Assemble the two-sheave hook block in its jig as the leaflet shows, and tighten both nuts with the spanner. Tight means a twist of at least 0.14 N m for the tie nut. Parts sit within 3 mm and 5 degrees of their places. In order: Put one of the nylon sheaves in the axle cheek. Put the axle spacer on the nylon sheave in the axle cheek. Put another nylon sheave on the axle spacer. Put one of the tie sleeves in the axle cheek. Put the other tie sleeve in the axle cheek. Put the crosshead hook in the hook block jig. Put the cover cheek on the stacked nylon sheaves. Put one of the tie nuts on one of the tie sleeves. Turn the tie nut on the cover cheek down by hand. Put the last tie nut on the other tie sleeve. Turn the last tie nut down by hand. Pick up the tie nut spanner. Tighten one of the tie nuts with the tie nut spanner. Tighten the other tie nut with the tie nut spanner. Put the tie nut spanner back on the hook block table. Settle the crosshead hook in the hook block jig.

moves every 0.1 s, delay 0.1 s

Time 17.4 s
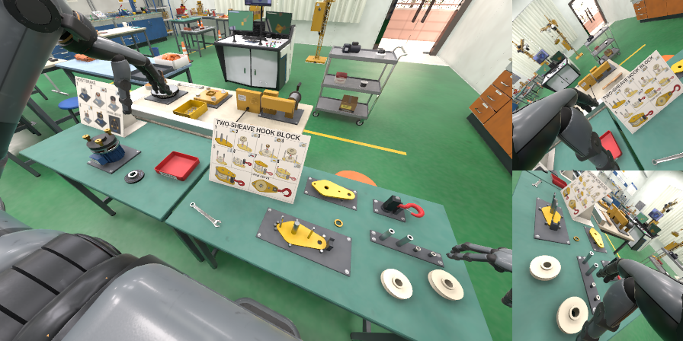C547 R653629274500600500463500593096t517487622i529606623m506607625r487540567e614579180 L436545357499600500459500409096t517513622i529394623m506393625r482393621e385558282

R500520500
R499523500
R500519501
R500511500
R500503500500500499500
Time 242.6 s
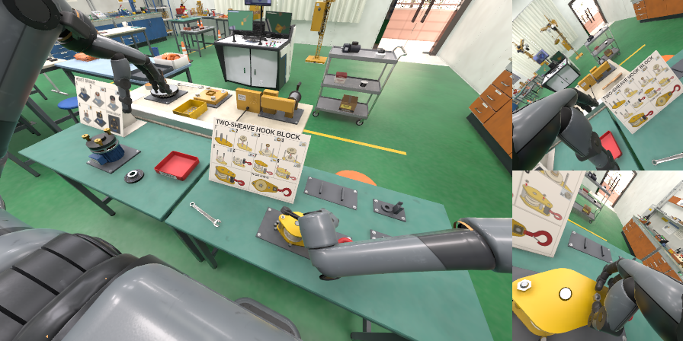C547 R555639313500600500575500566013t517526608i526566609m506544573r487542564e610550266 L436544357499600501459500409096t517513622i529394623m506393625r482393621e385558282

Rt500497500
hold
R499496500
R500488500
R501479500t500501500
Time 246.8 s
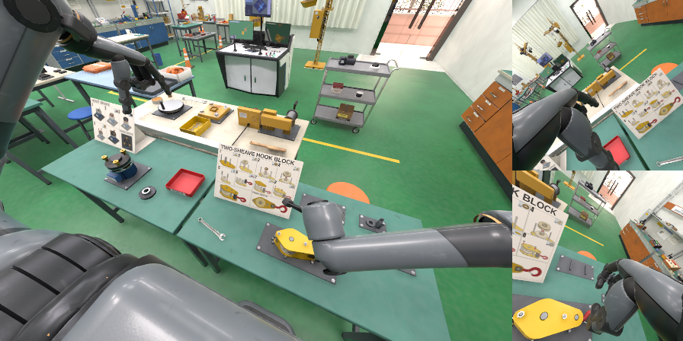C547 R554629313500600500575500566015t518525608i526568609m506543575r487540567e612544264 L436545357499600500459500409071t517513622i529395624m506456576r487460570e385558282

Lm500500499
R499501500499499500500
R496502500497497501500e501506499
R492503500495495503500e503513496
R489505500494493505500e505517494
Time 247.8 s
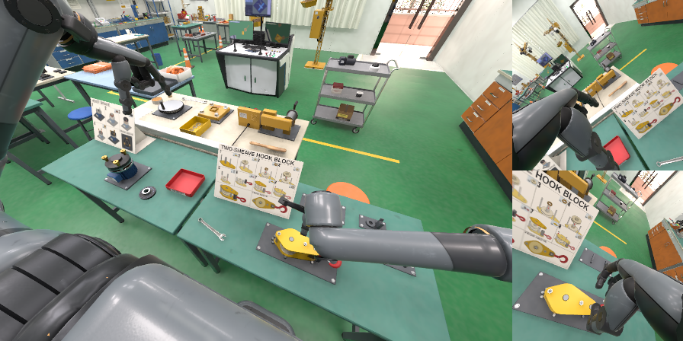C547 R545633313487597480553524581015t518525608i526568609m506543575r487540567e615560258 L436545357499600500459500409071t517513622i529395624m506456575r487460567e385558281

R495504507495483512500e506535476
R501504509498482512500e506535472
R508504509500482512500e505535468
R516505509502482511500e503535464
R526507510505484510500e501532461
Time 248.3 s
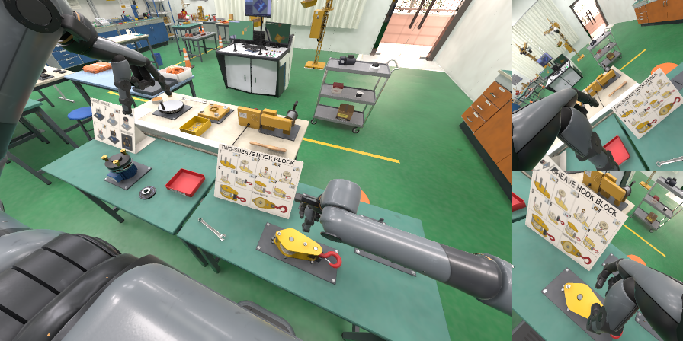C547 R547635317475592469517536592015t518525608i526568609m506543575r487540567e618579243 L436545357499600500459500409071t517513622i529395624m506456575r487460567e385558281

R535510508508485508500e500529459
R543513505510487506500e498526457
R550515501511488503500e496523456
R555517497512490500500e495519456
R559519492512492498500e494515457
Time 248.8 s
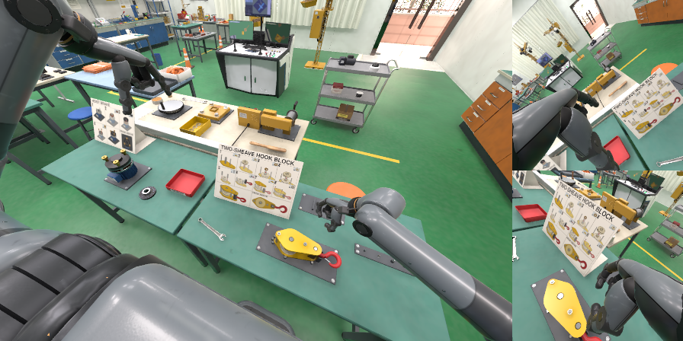C547 R571643319473594479492519598015t517525608i526568609m506543575r487540567e616592220 L436545357499600500459500409071t517513622i529395624m506456575r487460567e385558281

R561519487511493495500e493511459
R562519482510495493500e492508460
R559518478509496492500e492506463
R554516477508496491500e493503467
R549514477506497490500e493501472
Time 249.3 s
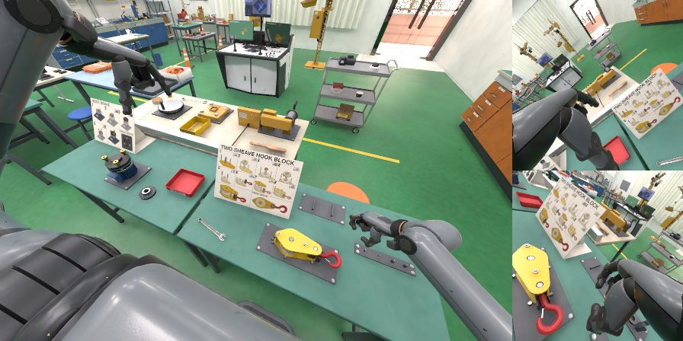C547 R603652309486599494483503599015t517525608i526568609m506543575r487540567e612595200 L436545357499600500459500409071t517513622i529395624m506456575r487460567e385558282

R543511477504498491500e494499476
R535508480503498492500e495498481
R526506484502498493500e496499486
R517504490501499496500e497499491
R508502495501500498500
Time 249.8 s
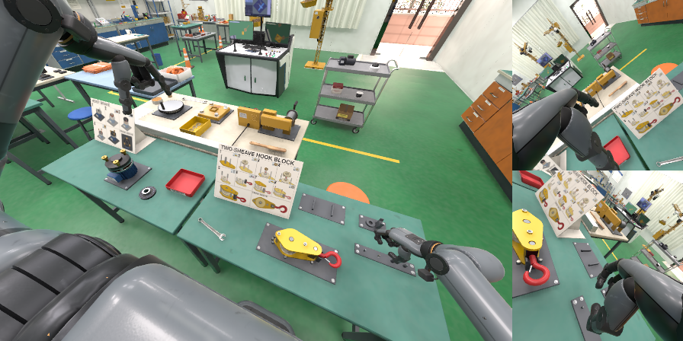C547 R620657300499600500480500598015t517525608i526568609m506543575r487540567e609595190 L436545357499600500459500409071t517513622i529395624m506456575r487460567e385558282

hold
R500500500
hold
hold
L503511501t500495501i499510501
L506525503t500490502i499515501
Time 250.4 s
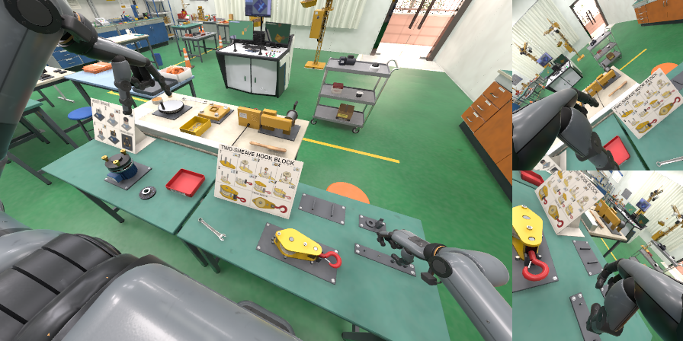C547 R621657299500600500480500598015t517525608i526568609m506543575r487540567e609595190 L436547358499600500459500409069t517512622i529397624m506456575r487460567e385559281

L509539505t500489501i499516497
L511548507t500488500i499514491
L513552507t500489494i499513485
L513553507499501500500t500487488i499511488
L513553507t500488485i499510493e499509489
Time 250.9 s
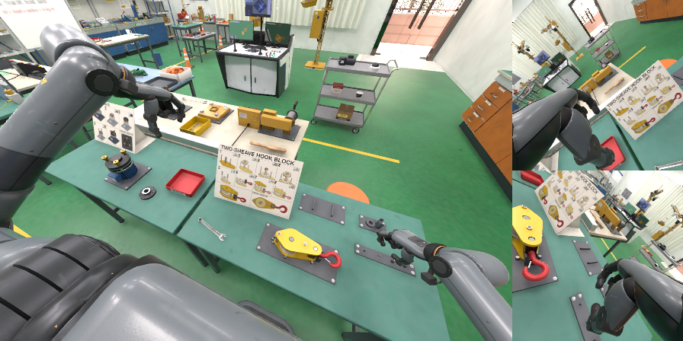C547 R621657299500600500480500598015t517525608i526568609m506543575r487540567e609595190 L442572361499600499458499409037t517492619i527423611m506456575r487460567e385568275

L513553507t500490489i499510498e499506490
L513553507t500490494i499505499e500506493
L513553508t500490498i499505500e501505497
L514553508t500491500i500502500e502505501
L514553509t500497499i499506498m500500499r500500498e502504504
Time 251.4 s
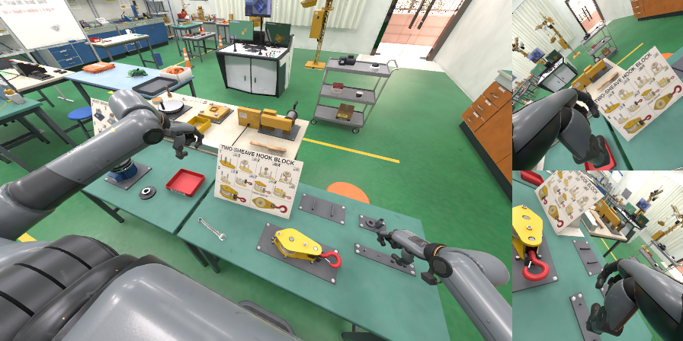C547 R621657299500600500480500598015t517525608i526568609m506543575r487540567e609595190 L449601365499600499458498409016t517477608i526432609m506456575r487460567e385570273

L514553509500501500500t500503500i500502500m500501500r500500499e504507508
L514553509t500499500m500500501e506511510
L514553509i500500501m500500501r500500501
L513553508500500499500t500496500
L511553504t501496498i500505498m500500499r500500499
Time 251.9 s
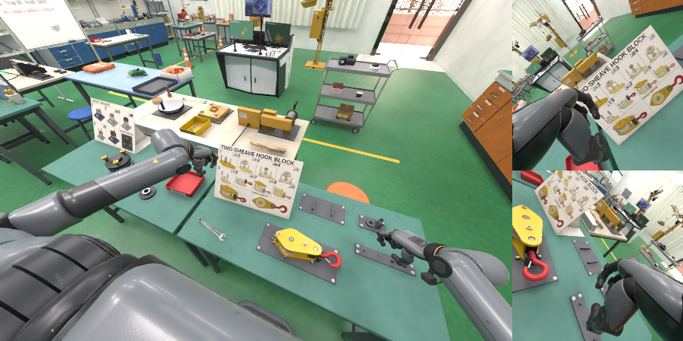C547 R621657299500600500480500598015t517525608i526568609m506543575r487540567e609595190 L456629369498600498457497410012t517474608i526435609m506456575r487460567e389577278

L508553497t501488496i499512495m500500497r500500497
L504552487t500498500i500501500m500500499r500501500
L500549479t499502501i500495502m500500501r500500501
L496546472500500500500r500500502
L493544468m500500501
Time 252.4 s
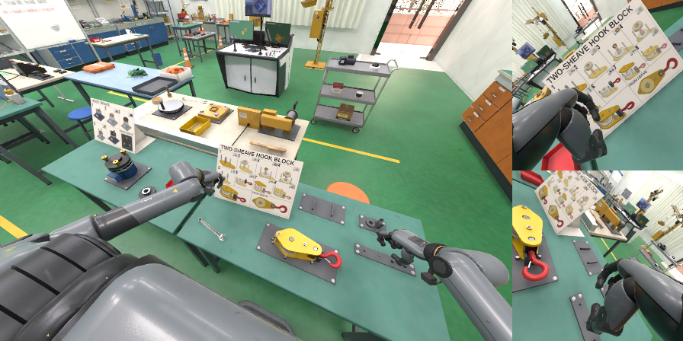C547 R621657299500600500480500598015t517525608i526568609m506543575r487540567e609595190 L457657362499600497457497410009t517472607i526436609m506456575r487460566e393590271

L493543466
L493543466
L493542468
L493539469500501500500
L495530476
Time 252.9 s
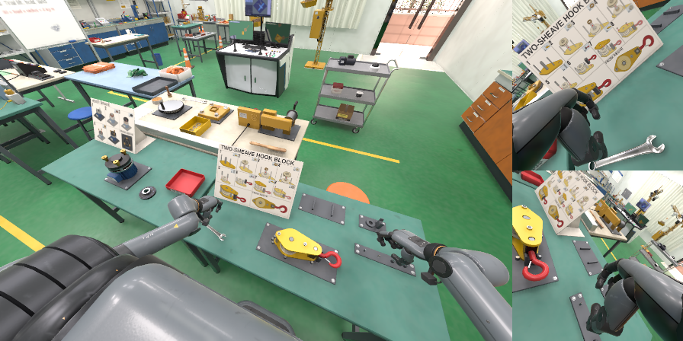C547 R621657299500600500480500598015t517525608i526568609m506543575r487540567e609595190 L453679344499600497456497410011t517473607i526435609m506456575r487460567e396597255

L497521484
L498512492
hold
L500500500
hold
L499501500
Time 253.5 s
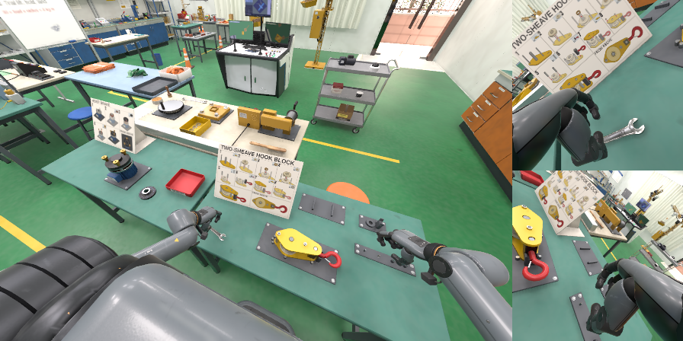C547 R621657299500600500480500598015t517525608i526568609m506543575r487540567e609595190 L452685339499600497456497410011t517473607i526435609m506456575r487460567e398598251

L496508500
L494516499
L495521499
L496522500
L498517500
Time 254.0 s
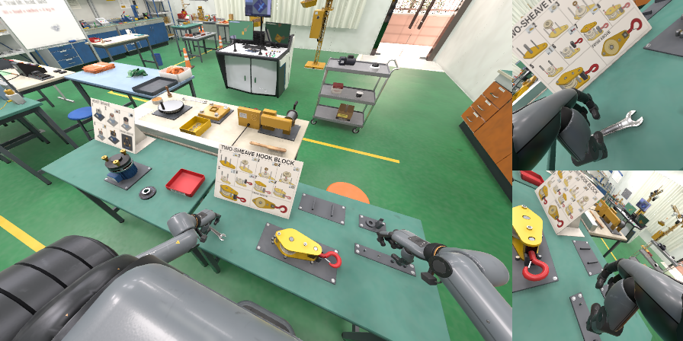C547 R621657299500600500480500598015t517525608i526568609m506543575r487540567e609595190 L449693339499600497456497410011t517473607i526435609m506456575r487460567e400601252

L499512500
L500509500
L500508499
hold
hold
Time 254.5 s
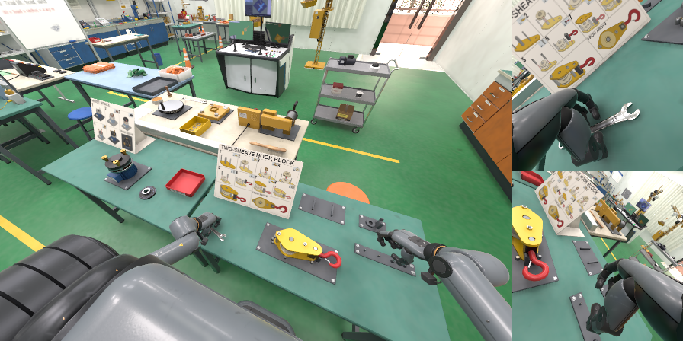C547 R621657299500600500480500598015t517525608i526568609m506543575r487540567e609595190 L449698339499600497456497410011t517473607i526435609m506456575r487460567e403603252

hold
Lt500495500i499505500
hold
hold
Li499505500
hold
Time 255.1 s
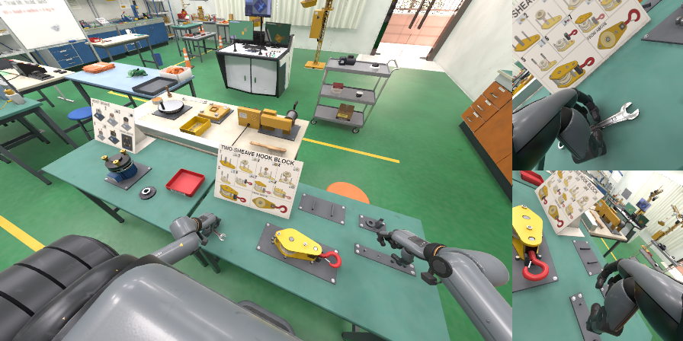C547 R621657299500600500480500598015t517525608i526568609m506543575r487540567e609595190 L449698339499600497456497410003t517468607i525440609m506456575r487460567e403603252

Lt500499500i499505500
Lt500502500i500501500
Lt501499499i500502499m500500498r500500499
Lm500500497r500500497
Lt501496499i500503499
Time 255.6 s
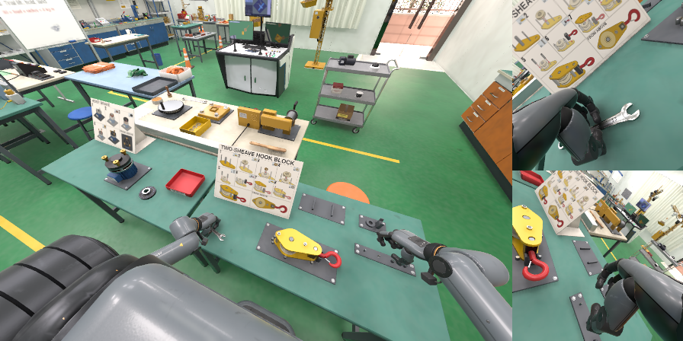C547 R621657299500600500480500598015t517525608i526568609m506543575r487540567e609595190 L449698339498600497456497410002t517468607i525443609m506456573r487460566e403603252

Lm500500497r500500497
Lm500500497r500500497
Lm500500497r500500497
Lt500497499m500500497
L500499500m500500497r500499498
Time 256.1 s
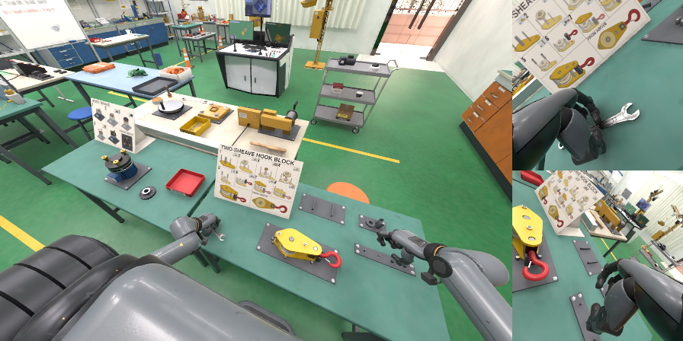C547 R621657299500600500480500598015t517525608i526568609m506543575r487540567e609595190 L449698339499600497456497410001t517468607i525444609m506456569r487460561e403603252

L499496500
L500491500
L501486500
L506478499500501500500
L513468499500502500500
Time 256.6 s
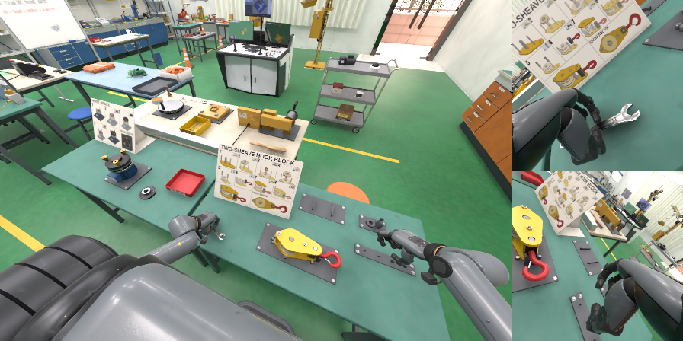C547 R621657299500600500480500598015t517525608i526568609m506543575r487540567e609595190 L450692339499600497456497410001t517468607i525444609m506456567r487459560e400601251

L520460497500503500500
L524457496500503500500
L530459495500504500500
L536465494499505500500e497497511
L542473494499506500500e503505515
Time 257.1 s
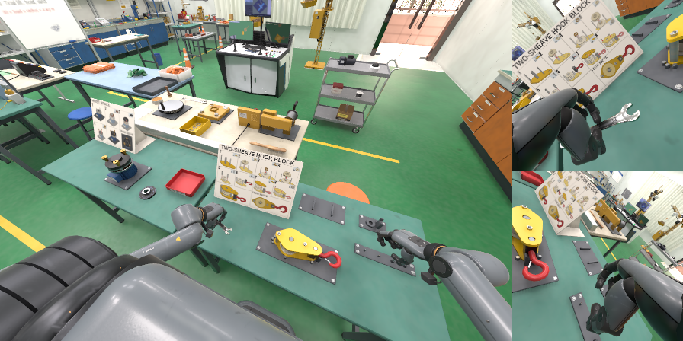C547 R621657299500600500480500598015t517525608i526568609m506543575r487540567e609595190 L465671337498600497450497414001t517468607i525444609m506456567r487459560e396597253

L547484493500506500500e511514515
L551492492500507500500t501496499i500504498e518520515
L552496491500507500500e522522516
L552498491500507499500
L551499491500507499500
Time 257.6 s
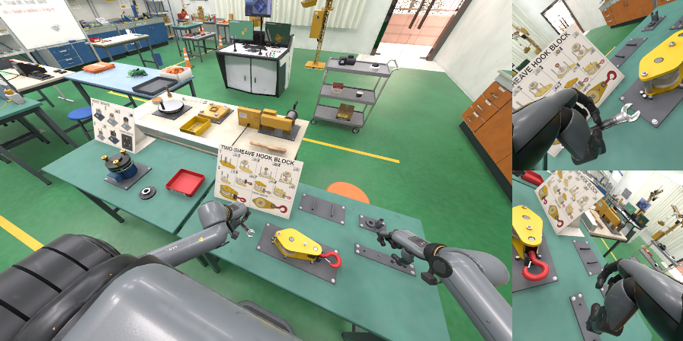C547 R621657299500600500480500598015t517525608i526568609m506543575r487540567e609595190 L491667332498600497440496420001t517468608i525444609m506456567r487459560e406606261

L552499492500507500500
L552499492500507500500
L552500491500507500500
L551500491500507499500
L550500491500507499500
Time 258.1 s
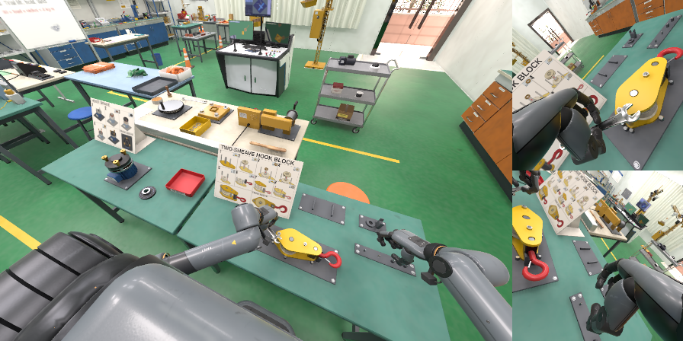C547 R621657299500600500480500598015t517525608i526568609m506543575r487540567e609595190 L519667327497600498430496429001t517468608i525445609m506456567r487459560e424617270

L548502491500507500500
L541503493500506500500
L530503495500504499500
L517502497500502499500
L507500498
